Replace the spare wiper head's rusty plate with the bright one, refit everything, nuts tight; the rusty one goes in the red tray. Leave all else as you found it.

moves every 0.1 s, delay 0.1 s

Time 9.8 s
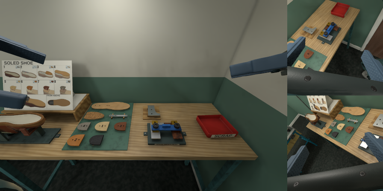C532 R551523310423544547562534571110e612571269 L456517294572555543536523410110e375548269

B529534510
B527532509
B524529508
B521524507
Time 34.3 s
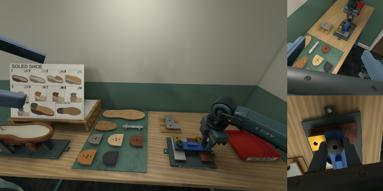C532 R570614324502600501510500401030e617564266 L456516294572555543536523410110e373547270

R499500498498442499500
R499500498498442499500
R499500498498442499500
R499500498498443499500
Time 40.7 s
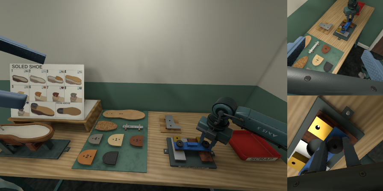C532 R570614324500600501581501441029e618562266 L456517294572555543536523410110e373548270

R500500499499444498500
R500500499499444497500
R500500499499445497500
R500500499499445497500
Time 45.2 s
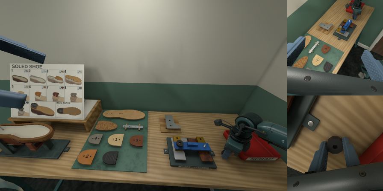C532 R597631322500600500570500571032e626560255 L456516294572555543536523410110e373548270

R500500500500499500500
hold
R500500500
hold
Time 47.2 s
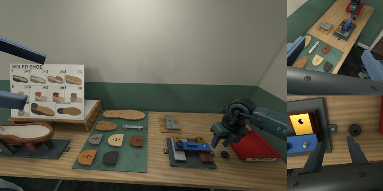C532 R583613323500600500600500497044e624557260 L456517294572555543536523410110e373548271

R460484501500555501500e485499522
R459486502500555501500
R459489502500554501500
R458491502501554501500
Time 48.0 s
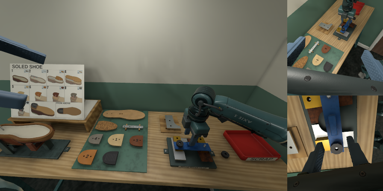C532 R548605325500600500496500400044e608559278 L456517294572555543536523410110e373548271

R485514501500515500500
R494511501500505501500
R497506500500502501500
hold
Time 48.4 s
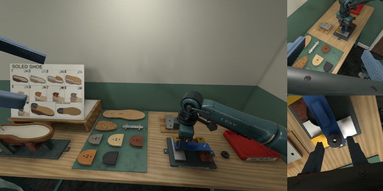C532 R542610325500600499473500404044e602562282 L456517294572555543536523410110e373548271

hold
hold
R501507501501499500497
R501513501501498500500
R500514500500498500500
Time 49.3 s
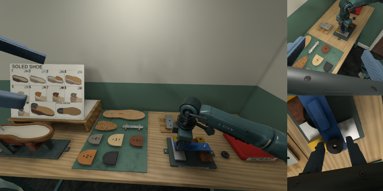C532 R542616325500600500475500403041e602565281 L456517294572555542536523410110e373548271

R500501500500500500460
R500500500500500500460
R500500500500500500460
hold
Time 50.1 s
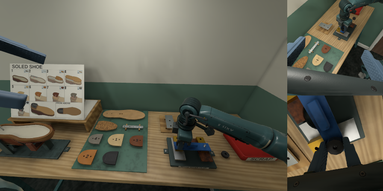C532 R542616326500600500479500402030e602565281 L456517294572555542536523410110e373548271

R500499500500445499500
R500499500499444499500
R500499500499445499500
R500499500500444499500
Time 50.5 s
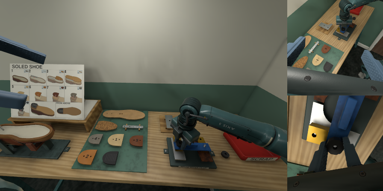C532 R542616325500600500555500417030e602563281 L456517294572555542536523410110e373548271

R500499500500444498500
R500499500500444498500
R500499500500444498500e501490502
R500500500500444498500
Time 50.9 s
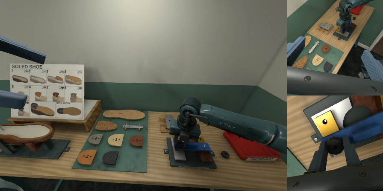C532 R542616325499600500599501484030e603560282 L456517294572555542536523410110e373548271

R500499500500444498500
R500499500499445498500
R500499500500445498500
R500499500500444499500
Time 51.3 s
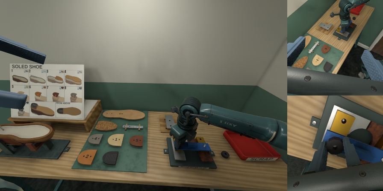C532 R542616325500600500579500561030e603557282 L456517294572555542536523410110e373548270

R500499500500444499500
R500499500500444499500
R500499500500444499500
R500499500500444499500
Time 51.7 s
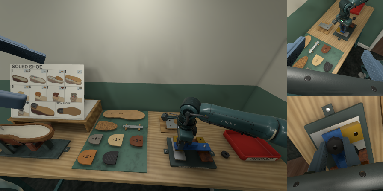C532 R542616325500600500509500600030e603555283 L456517294572555542536523410110e373548270

R500499500500444499500
R500499500500445499500
R500499500500445499500
R500499500500444498500
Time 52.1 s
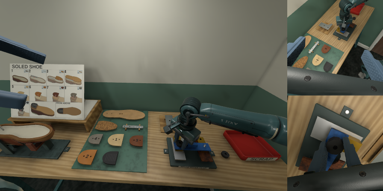C532 R542616325499600500433499574030e603553283 L456517294572555543536523410110e373548271

R500499500499444498500
R500499500499444498500
R500499500500444498500
R500499500500444498500
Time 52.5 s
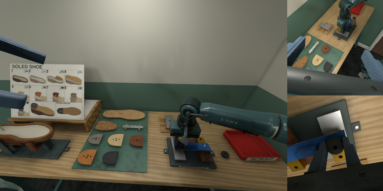C532 R542616325500600500400500501029e603551283 L456517294572555542536523410110e373548271

R500499500500445498500
R500500500500448498500
R500500500500467499500
R500500500500487499500
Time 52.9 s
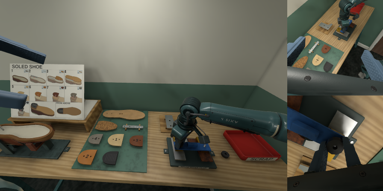C532 R542616325500600500427500432029e603550284 L456517294572555543536523410110e373548271

hold
hold
R500500500501523500512
R500500500501546500500
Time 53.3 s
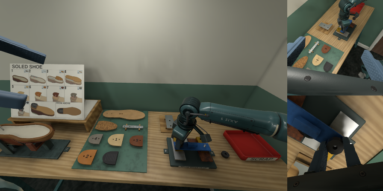C532 R542616325500600500428500431029e603550284 L456517294572555542536523410110e373548271

R500500500501555501500e500500500
R500500501501555501500
R500499500501556501500
R500500500500556501500
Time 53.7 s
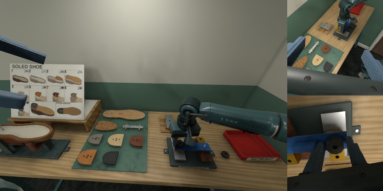C532 R542616326500600500400500504041e603550284 L456517294572555542536523410110e373548271

R500500500501556501500
R500500500501556501500
R500500500500556501500
R500500500500555501500
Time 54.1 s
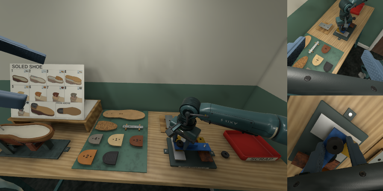C532 R542616325500600500435500576041e603552283 L456517294572555542536523410110e373548271

R500500500501556501500
R500500499501556501500
R500500500501556501500e501502499
R500500500500556501500
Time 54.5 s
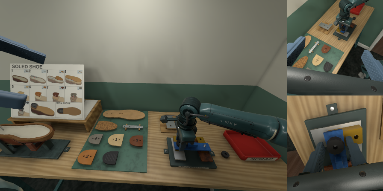C532 R542615325500600500512500599041e603554283 L456517294572555543536523410110e373548271

R500500500500555501500
R500501500501555501500
R500500500501556501500
R500500500501556501500
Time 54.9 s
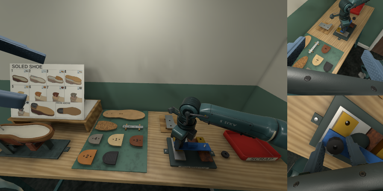C532 R542616325500600500580500560041e603556283 L456517294572555542536523410110e373548270

R500500500501556501500
R500500500500556501500
R500500500500556501500e499503500
R500500500501555501500
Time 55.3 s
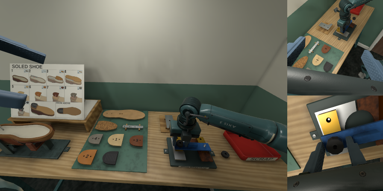C532 R542615325500600500598500481041e603559282 L456517294572555543536523410110e373548270

R499500500501556501500
R500500500500556501500
R500500500500555501500
R500500500500556501500
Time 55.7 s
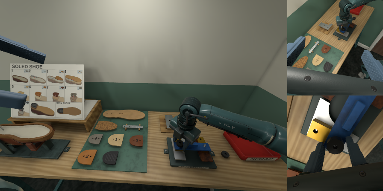C532 R542615326500600500553500415041e603561282 L456517294572555543536523410110e373548270

R499500500501556501500
R500501500501548501460
R500500500500510500460
R500500500499469499460
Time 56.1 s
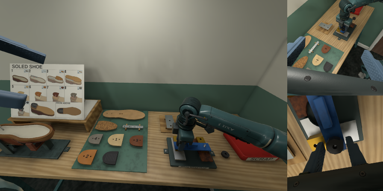C532 R541616325500600501485501401036e602564281 L456517294572555542536523410110e373548270

R500499500500448499500
R500500500500444499500
R500500500499445499500
R500500500499444499500
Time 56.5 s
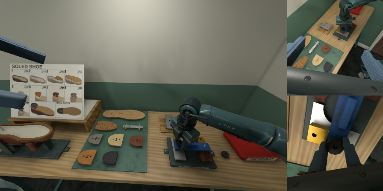C532 R542616326500600501555500417029e602562282 L456517294572555543536523410110e373548270

R500500500500444499500
R500500500500444499500
R500499500499444498500
R500499500500444498500
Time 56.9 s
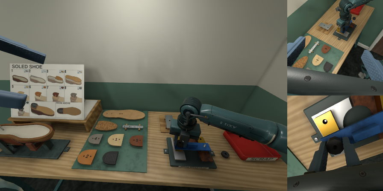C532 R542615325499600501599501484029e603559282 L456517294572555543536523410110e373548270

R500499500500444498500
R500499500500444498500e499490503
R500499500500444498500
R500499500500445499500
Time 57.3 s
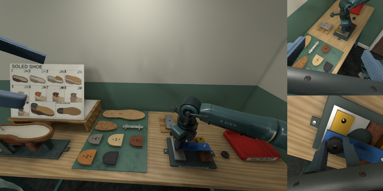C532 R542615325500600500579500562029e603556282 L456517294572555542536523410110e373548270

R500499500500445498500
R500500500500444498500
R499499500500444498500
R499499500500445498500
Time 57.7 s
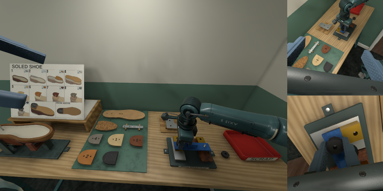C532 R542615325500600500508500600029e603554283 L456517294572555543536523410110e373548270

R499499500500445499500
R499499500500444499500
R500499500500444498500
R500499500500444498500
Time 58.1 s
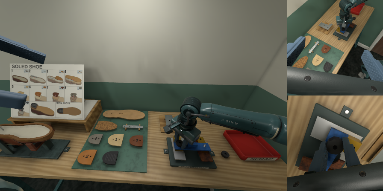C532 R541615325499600501433499574029e603552283 L456517294572555543536523410110e373548270

R500499500499445498500
R500499500499444497500
R500499500500444497500
R500500500500444497500
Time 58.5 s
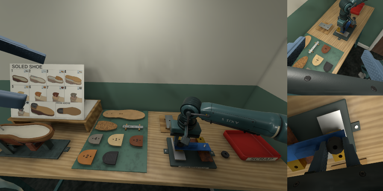C532 R541615325499600500400499501028e604551283 L456517294572555542536523410110e373548270

R500500500500445497500
R500499500500448497500
R500499500500467498500
hold
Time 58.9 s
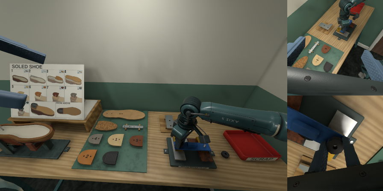C532 R541615325499600500427499432028e603550283 L456517294572555542536523410110e373548270

R500500500501498499500
hold
hold
R500500500501523499513
R500500500501546499500
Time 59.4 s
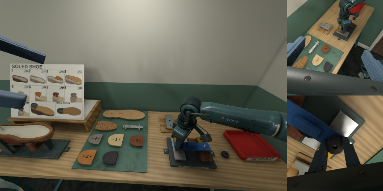C532 R541615325499600500430499428028e603550283 L456517294572555542536523410110e373548270

R500500500501555500500e500500500
R500500500501555501500
R500499500501556501500
R500500500501556501500
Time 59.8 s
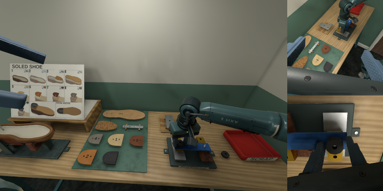C532 R541615325500600500400500493041e603550284 L456517294572555543536523410110e373548270

R500500500501556501500
R500500500500556501500
R500500500500555501500
R500500500501556501500
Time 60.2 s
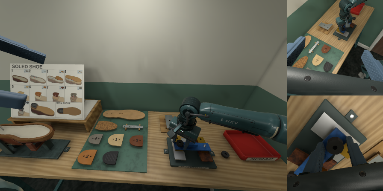C532 R541615325501600501428500569041e603552283 L456517294572555542536523410110e373548271

R500500500501556501500
R500500500501555501500e500501500
R500500500501556501500
R500500500501556501500
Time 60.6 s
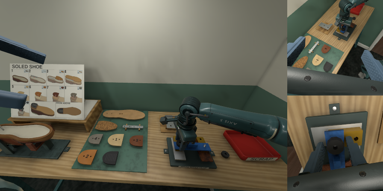C532 R541615325501600501501499600041e603554283 L456517294572555543536523410110e373548270

R500500500501556502500
R500500500501555502500
R500500500501555501500
R500500500500556501500
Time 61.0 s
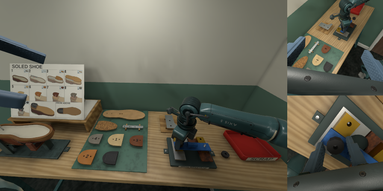C532 R541615325500600501574499567041e603556283 L456517294572555542536523410110e373548270

R500500500500556501500
R500500500501555501500
R500501500501555501500
R500500500501556501500e499503500
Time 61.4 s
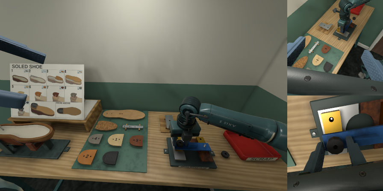C532 R541615325501600501600499491041e603558282 L456517294572555543536523410110e373548270

R500500500501556501500
R500500500501556501500
R500500500501556501500
R500500500500555501500
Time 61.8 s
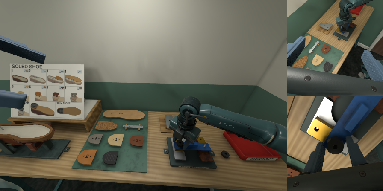C532 R542615325501600501561500421041e603560282 L456517294572555542536523410110e373548270

R500500500501555501500
R500501500501548501460
R499500500500510501460
R500500500499469500464
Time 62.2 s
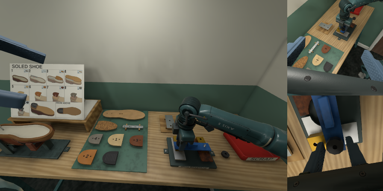C532 R542615326501600501488501401036e602564281 L456517294572555543536523410110e373548270

R500500500499448499500
R500500500500445498500
R500500500499444498500
R500499500499444498500
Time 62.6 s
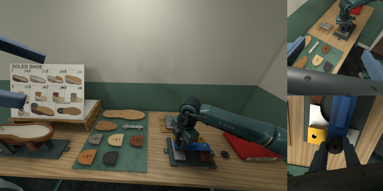C532 R541615326500600501546501411028e602562282 L456517294572555543536523410110e373548270

R500499500499444498500
R500499500499444498500
R500499500499444498500
R500499501499444497500
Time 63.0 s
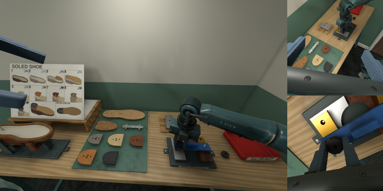C532 R541615325500600501596501473028e603559282 L456516294572555542536523410110e373548270

R500499501499444497500e498489504
R500499501500444497500
R499499501500445497500
R499499501500444497500
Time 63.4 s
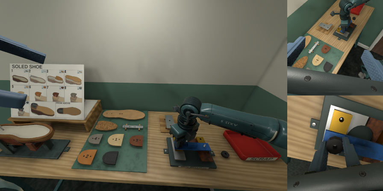C532 R542615325499600500585500553028e603556282 L456517294572555543536523410110e373548270

R499499501500444497500
R499499500500445498500
R499499500500444498500
R499499500500444498500
